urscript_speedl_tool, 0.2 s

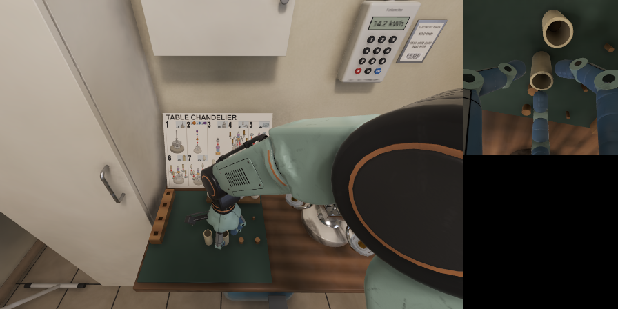R -21 572 291, 0 100 0, 26 0 97, 37, tips 0 -27 146, 23 13 146, -23 13 146. Base. Head 0 41. Camera 636, 0 66 75, 100 0 0

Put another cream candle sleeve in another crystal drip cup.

speedl(in_tool([0.001, 0.000, 0.028, 0.00, 0.00, 0.00]), a=5)
rq_move(189)
set_thumb([0.000, 0.000, 0.000])
set_index([0.000, 0.000, 0.000])
set_middle([0.000, 0.000, 0.000])
set_base([0.000, 0.000, 0.00])
set_head([0.00, 0.00])
